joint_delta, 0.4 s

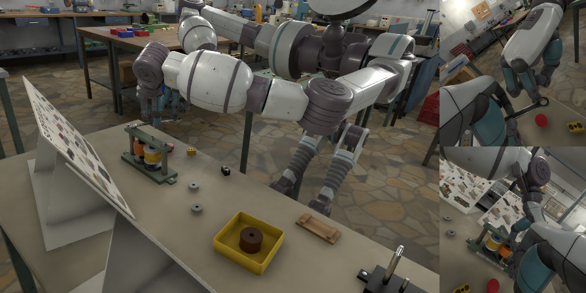R joints -16 111 42 136 33 -57 87, 675 -272 122, 34 0 -94, 94 2 34, 0, tips 30 54 100, 26 59 154, 8 55 93. L joints 118 0 -77 62 107 -76 -49, 747 -284 107, -2 3 -100, 32 95 2, 0, tips 26 -43 133, 28 -71 135, 8 -56 78. Torso joints 346. Base. Camera 1280 444 514, -68 -57 -47, -67 74 7

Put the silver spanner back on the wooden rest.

R491523509502498478530500t499501499i501495498m500500501 L498495506484509482471500t502491496i501507497m500500500 B500500500
